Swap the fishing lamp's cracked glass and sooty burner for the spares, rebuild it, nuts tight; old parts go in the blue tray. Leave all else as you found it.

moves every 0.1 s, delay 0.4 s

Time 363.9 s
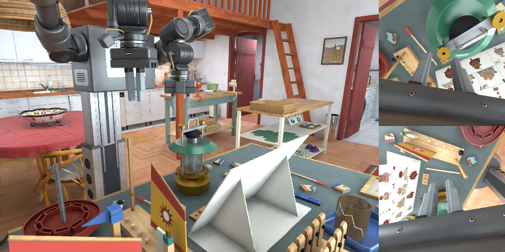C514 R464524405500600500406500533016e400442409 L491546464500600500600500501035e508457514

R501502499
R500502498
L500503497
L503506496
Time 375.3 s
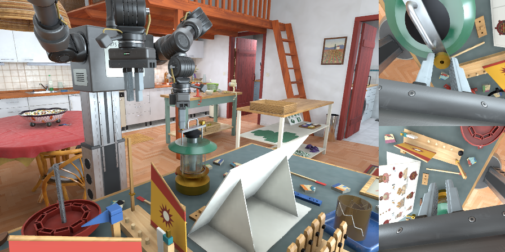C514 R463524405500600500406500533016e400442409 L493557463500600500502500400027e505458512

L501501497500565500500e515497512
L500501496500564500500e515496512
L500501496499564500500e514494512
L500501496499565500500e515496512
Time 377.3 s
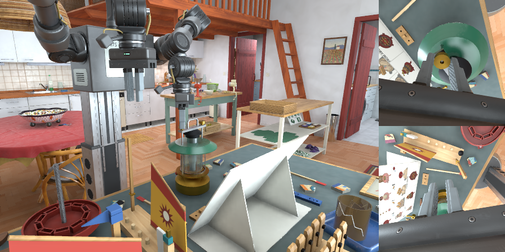C514 R463524405500600500406500533016e400442409 L493558463500600500498500600028e503456511

L501485498500452500500
L500481498500437500500
L500482498500434500500
L500488498501434500500
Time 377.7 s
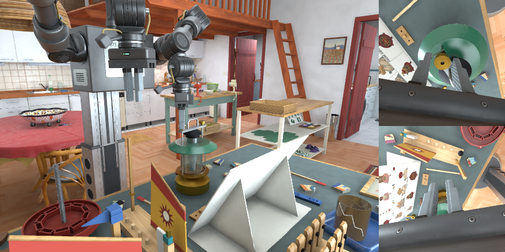C514 R463524404500600500406500533016e400442409 L493557463500600500495500600035e503456511

L500496498501436500500
L500501497501436500500
L500502498500437499500e520506514
L500501498500436499500e517501513
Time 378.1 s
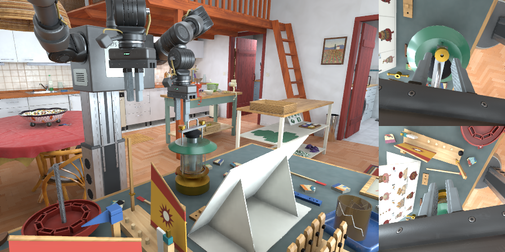C514 R463524405500600500406500533016e400442409 L493550463500600500424500565035e507456513

L500501498500437500500e515496513
L499501498500437500500
L499501498500437500500e516499513
L500501498501437500500e515497513
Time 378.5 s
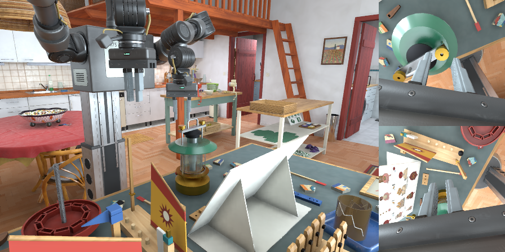C514 R463524404500600500406500533016e400442409 L493549463500600500401500486035e509460514

L501501498501437500500e515497513
L500502498500437500500e515496513
L499502498500437500500
L500501498500436500500e515497513
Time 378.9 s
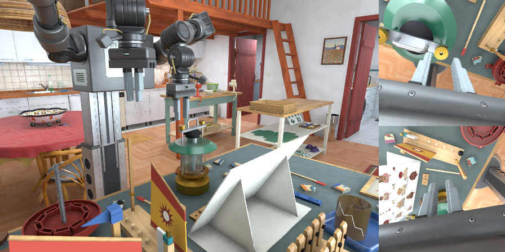C514 R463524405500600500406500533016e400442409 L493549463500600500444500417035e509461514

L500503498501436500500
L501509498501435499500e515503511
L499518498500434500500e518513510
L500522497500433500500e518511511
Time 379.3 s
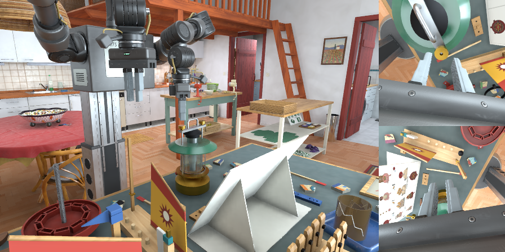C514 R463524405500600500406500533016e400442409 L493549463500600500523500403035e509460514

L500522498500437500495e519515511
L501514498500457500500e517509511
L500507498500481500495e517506512
L500501498500496500495e516499513
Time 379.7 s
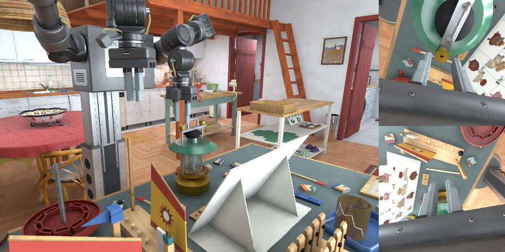C514 R463524404500600500406500533016e400442409 L493553463500600500589500454035e509463513

hold
L500500498500501500495
hold
L500500498500500500495
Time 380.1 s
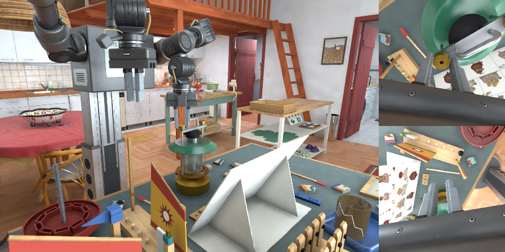C514 R463524405500600500406500533016e400442409 L493558463500600500600500502027e510467513

L500500498500504500500
L500500498500524500504
L500500498500548500500
L500500498500563500500
L500500498500566500500e507480511
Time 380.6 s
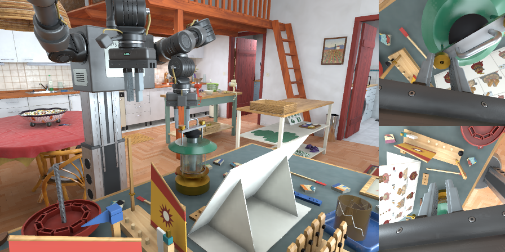C514 R463524404500600500406500533016e400442409 L493558463500600500600500502027e510467513

L500500498500566500500
L500501498500567500500
L501501498500567500500e504479510
L501501497500566500500e506483510
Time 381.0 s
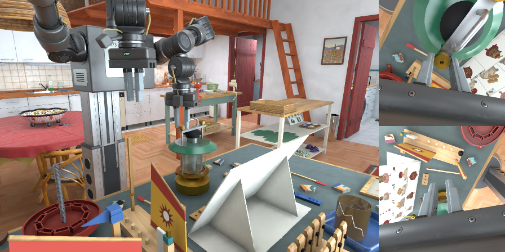C514 R463524404500600500406500533016e400442409 L493558463500600500588500453027e509465512

L501501497500567500500e510489511
L501501497500566499500e514495512
L501501497499566500500e516496513
L501500497499566500500e515496512
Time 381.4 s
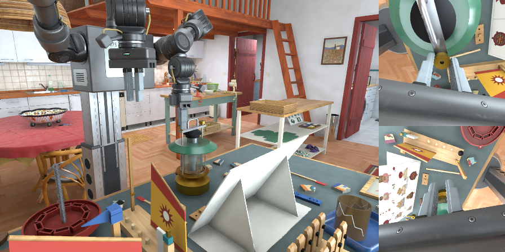C514 R463524405500600500406500533016e400442409 L493558463499600500520500402027e505458512

L501500497500567500500e515496512
L500501496500567500500e515497512
L500501496499566500500e516497512
L500501496499566500500e515496512
